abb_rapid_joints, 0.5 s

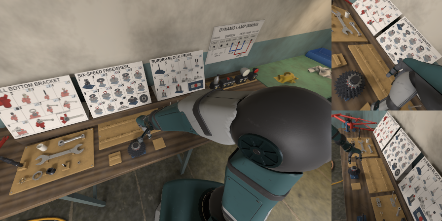R joints -45 7 134 2 0, 362 327 204, 0 0 -100, 70 71 0, 49, tips 16 3 125, 15 91 125, 7 44 75. Torso joints 669. Base. Camera 17 181 796, 64 7 -77, 10 -99 0
MoveAbsJ [-45.4,7.2,133.9,1.9,-0.1], vmax, fine, tool0;
g_MoveTo 49.3;
Set_thumb [15.5,3.2,124.5];
Set_index [15.4,91.2,125.4];
Set_middle [6.5,44.0,74.6];
Set_torso [668.6];
Set_base [0.0,0.0,0.0];

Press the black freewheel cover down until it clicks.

Stop;
